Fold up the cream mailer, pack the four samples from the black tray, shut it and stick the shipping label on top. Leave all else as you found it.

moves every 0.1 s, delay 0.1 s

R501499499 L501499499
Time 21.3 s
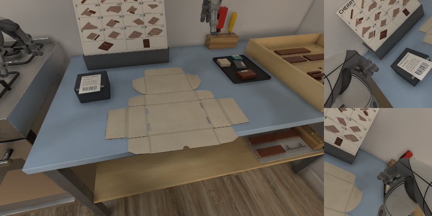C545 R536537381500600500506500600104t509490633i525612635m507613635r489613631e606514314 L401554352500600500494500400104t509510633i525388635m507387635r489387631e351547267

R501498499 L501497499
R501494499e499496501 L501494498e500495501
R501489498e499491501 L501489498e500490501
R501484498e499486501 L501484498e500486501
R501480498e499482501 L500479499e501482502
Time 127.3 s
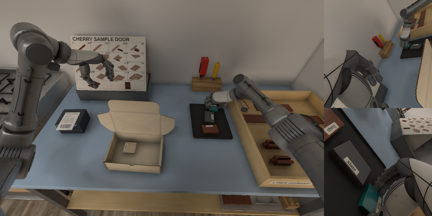C545 R576661417498592538401492514044t513517634i525578635m507577635r489572631e596590314 L444585374512599511425517436045t514480634i525419635m506419635r489418631e392605302

R500498497t501519497
R501490498t501519497
R500480496t501519497
R494470486t501518497i499488497m500495498
R488464474t501518497e542503474
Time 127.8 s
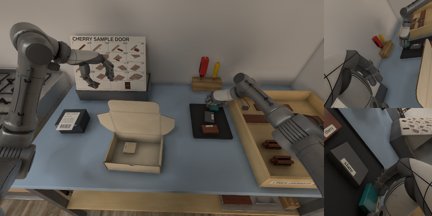C545 R576656416499593538401493515043t513518634i525578636m507576636r489571631e604591309 L444586373512599511425517436045t514480634i525419635m506419635r489418631e392605302

R480470460t501518497e543505468
R473480450500499501500t501518497e537508465
R469486444t501519497
R469487444500499501500t501518497
R469489443t501518497
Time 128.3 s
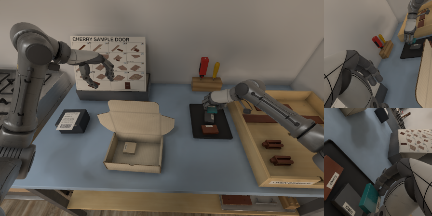C545 R565645396499592538401493514043t513518634i525578636m507576635r489571631e622594294 L444585374512599511425517436045t514480634i525419635m506419635r489418631e392605302

R470489444t501519497
R470490444499499501500t501519497
R470491444t501519497
R469492443500498500500t501519497
R469492443t501519497
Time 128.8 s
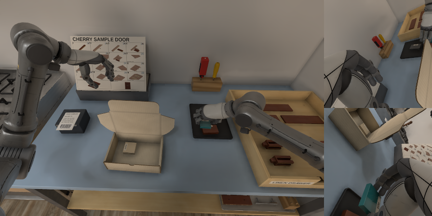C545 R550639367499592538401493513043t513518634i525578636m507576635r489571631e631599279 L444586374512599511425517436045t514480634i525419635m506419635r489418631e392605302

R467493445t501519497
R464494447499499501500t501519497
R457495456t501519497e477529498
R449497467t501519497
R442498478500499500500t501519497
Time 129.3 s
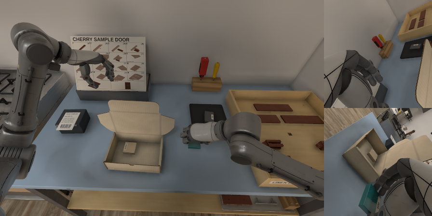C544 R528636337497592538401492512043t513518634i525578636m507576635r489571631e623614273 L444585374512599511425517436045t514480634i525419635m506419635r489418631e392605303

R438499486t501518497
R437501491500499500500t501518497
R437500493t501519497
R437501496t501519497
R437502499500499501500t501519497e439511519
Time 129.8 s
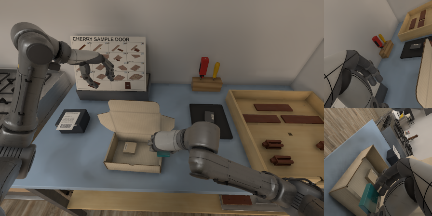C545 R495636331498592538401493511043t513518634i525578636m507576635r489571631e593626286 L445586374512599511425517436045t514480634i525419635m506419635r489418631e392605302

R437502502t501518497
R439502503t501518497
R449502502t501518497
R462501501t501519497
R479500501t501519497
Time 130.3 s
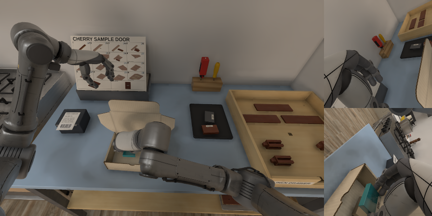C545 R465638332498593538401493510043t513518634i525578636m507576635r489571631e566627292 L445586374512599511425517436045t514480634i525419635m506419635r489418631e393605302

Rt501519497
Rt501518497
R502499499t500518497m500496499
R501500499t500519497
R501508500t500519497
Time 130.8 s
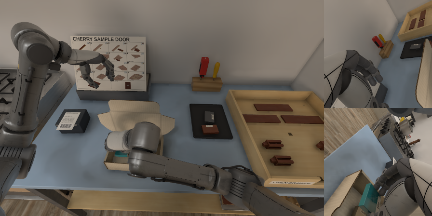C545 R461638332497592538401492510043t513518634i525578636m507576635r489571631e564627293 L445585374512599511425517436045t514480634i525419635m506419635r489418631e393605302

R501519500t500518497
R502528500t500518497
R502533500t500518497
R501536500t500518497
R501536499t500518497
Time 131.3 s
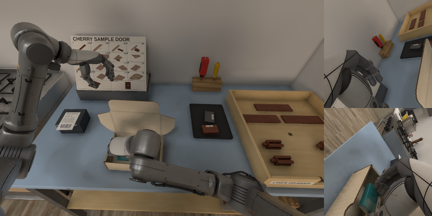C545 R461649333497593538401493510043t513518634i525578636m507576635r489571631e566630288 L445586374512599511425517436045t514480634i525419635m506419635r489418631e393605302

R501527499t500518497
R501515499t500518497
R501506499t500518497
Rt500518497
Rt500519497
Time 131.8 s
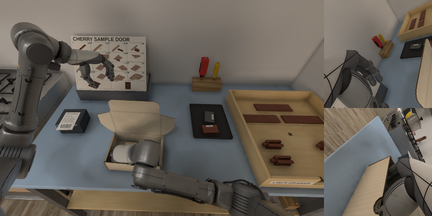C544 R461661333496592538401492510043t513518634i525578636m507576635r489571631e567633283 L445585374512599511425517436045t514480634i525419635m506419635r489418631e393605303

Rt500518497
R501501500500501499500t500516498i499490498m500496500
R501500500t500507499i500496499m500498500
R502498499t500499500i500501500m500501500
R502496500r500501500
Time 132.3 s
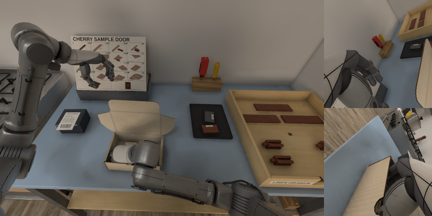C544 R461661333497592539401492510044t513517634i526578636m507576635r489571631e567633283 L445586374513599511425517436045t514480634i525419635m506419635r489418631e393605303

R501494500t500499500i500501500m500501500r500502500
R501488499t500499500m500502500
R501480498t500498500i500502500m500503500r500503500
R508468500t499496500i500507500m500509500r500509500
R517460502t499494500i499510500m500511501r500513500
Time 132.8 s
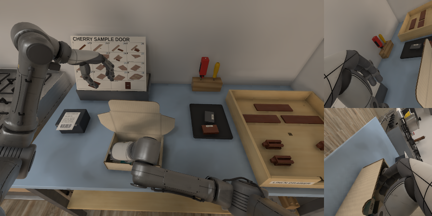C544 R462653333497592538401493511051t513514634i526582636m507581635r489575631e568631286 L445585374513599511425517436045t514480634i525419635m506419635r489418631e393605302

R530457503t499492500i499512500m500513501r500514500
R540458502500499500500t498490500i499511500m500512501r500516500
R552471500t498489500i500511500m500512500r500516500
R562486497499499500500t498489500i500510500m500511500r500515500
R568496497499498500500t499494499
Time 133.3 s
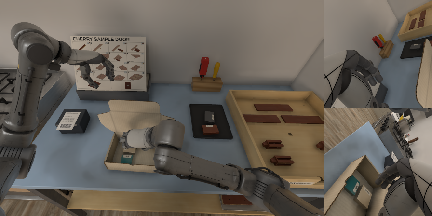C545 R485636334496592538401492509085t510499634i525600636m507600636r489600632e587625289 L445586374513599511425517436045t514480634i525419635m506419635r489418631e393605302

R569499498t500499500e564486478
R569499501500498499500e564480476
R569499504500497499500t500501500e563473476
R569500508499497499500e561466476
R567500511499497500500
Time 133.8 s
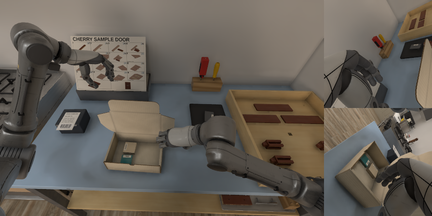C544 R517635336495592538400492505089t510499634i525603636m507604636r489604632e614617279 L444586374513599511425517436045t514480634i525419635m506419635r489418631e392605302

R561502523500497500500
R554505536500497499500
R547508546497497498500
R544510551493497498500e503471526
R543512553486497496500e490476538
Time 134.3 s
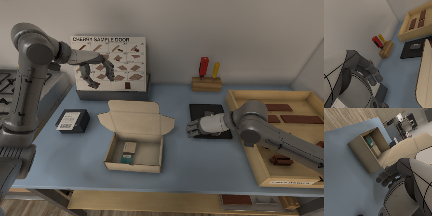C544 R549639356494594533400494498089t510499634i525603636m507604636r489604632e635594278 L444586374512599511425517436045t514480634i525419635m506419635r489418631e392605302

R541514551480497495500
R532511541481497495500
R522507529485498496500
R512503514492499497500
R504501503
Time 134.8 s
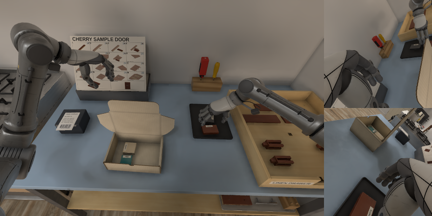C545 R564645374499600506400499495089t510499634i525603636m507604636r489604632e626587295 L444586374512599511425517436045t514480634i525419635m506419635r489418631e392605302

R501500499500500499500
hold
hold
hold
hold
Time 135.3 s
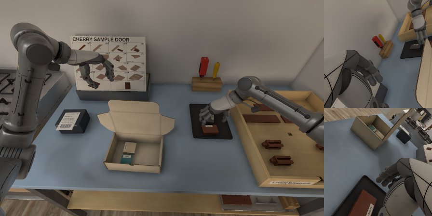C545 R564645375500600505400500494089t510499634i525603636m507604636r489604632e624587297 L444586374512599511425517436045t514480634i525419635m506419635r489418631e392605302

R499499498
R499499498
hold
hold
R499510499t499497500i500504500m500503500r500503500
R498522499t499496500i500505500m500504500r500504500
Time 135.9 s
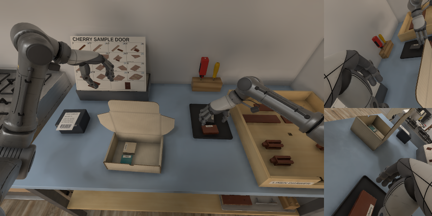C545 R564645375500600505400500494089t510499634i525603636m507604636r489604632e624587297 L444586374512599511425517436045t514480634i525419635m506419635r489418631e392605302

R498530499
R499531499
R499526499
R500516499
R500507499
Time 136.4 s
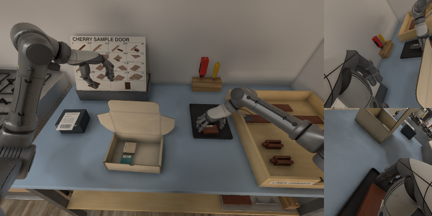C545 R563660375500600505400500494097t509494634i525608636m507607636r489608632e620594297 L444586374512599511425517436045t514480634i525419635m506419635r489418631e392605302

hold
hold
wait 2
Rt501503500i500498500m500498500r500498500
Rt501505500i500496500m500496500r500496500
hold
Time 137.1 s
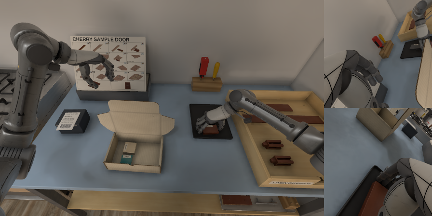C545 R563662375500600505400500494095t510496634i525607636m507607636r489607632e619595297 L444586374512599511425517436045t514480634i525419635m506419635r489418631e392605302

Rt501504500i500497500m500496500r500496500
Rt501505500i500497500m500496500r500496500
Rm500496500r500496500
Rt501505500i500497500m500496500r500496500
Rt501505500i500497500m500495500r500496500
Rr500496500
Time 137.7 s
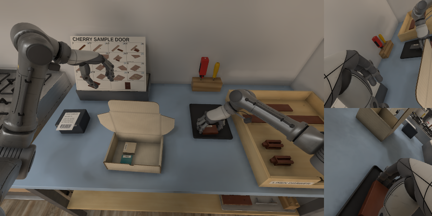C545 R563662375500600505400500494081t511504634i525601636m507600636r489600632e619595297 L444586374512599511425517436045t514480634i525419635m506419635r489418631e392605302

Rt500499500i500497500m500500499r500496500
Rr500501500
Ri500497500m500501500
Rt500501500i500497499
Rt500504500i501500500m500498500
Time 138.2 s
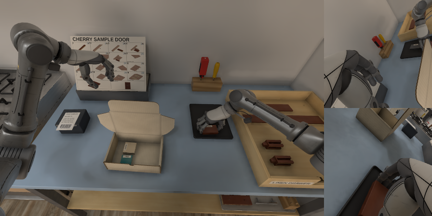C545 R563662375500600505400500494079t511503634i525598636m507599635r489599632e619595297 L444586374512599511425517436045t514480634i525419635m506419635r489418631e392605302

Rt501512500i500497500m500496500r500499500
Rt501518500i499493501m500494500r500498500
R500493499t501518500i499490501
R500484499t501518499i499488500m500492499
R495472493t500518499r500497500
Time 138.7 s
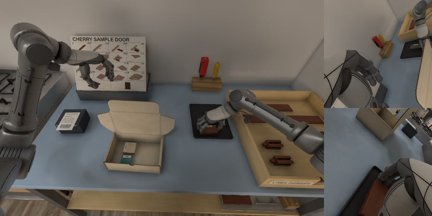C545 R563661375500600505400500494076t511507634i525598636m507599635r489599631e619594297 L444586374512599511425517436045t514480634i525419635m506419635r489418631e392605302

R484461481500501500500t500518499
R474460468500502500500t500518499e519486490
R466468457t500519499i499490500
R461476451499502501500t500519499
R458481449499502501500t500519499
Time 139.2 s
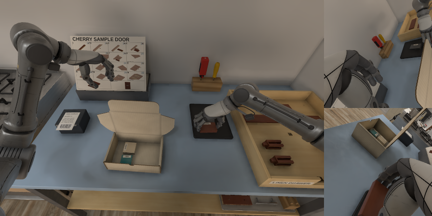C545 R551643360501600506400501496075t511506634i525597635m507597635r489598631e629588291 L444585374512599511425517436045t514480634i525419635m506419635r489418631e392605302

R456484450499502501500t500519499
R454486452499502501500t500519499
R449491459500502501500t500519499
R441495470500502501500t500519499
R436498480499502500500t500519499
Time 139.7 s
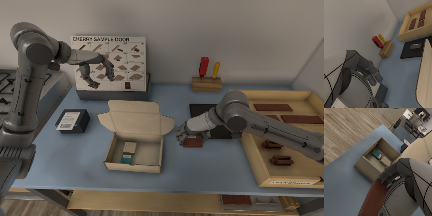C544 R526636337500600506400500501075t511506634i525597635m507597635r489598631e623595293 L444585374512599511425517436045t514480634i525419635m506419635r489418631e392605302

R434500485500502500500t500519499
R434502488500502501500t500519499
R435503491500502501500t500519499
R442503495t500519499
R454504499t500519499
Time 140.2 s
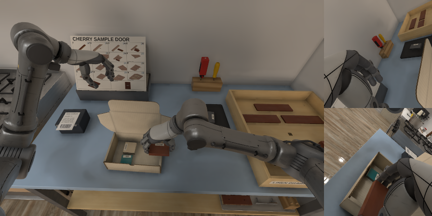C545 R495637330501600505400501505075t511506634i525597635m507597635r489598631e601605303 L445586374512599511425517436045t514480634i525419635m506419635r489418631e392605302

R472503501t500519499
R489501500501500501500t500519499m500494500
Rt500519499
Rt499519499
Rt499519499m500493500
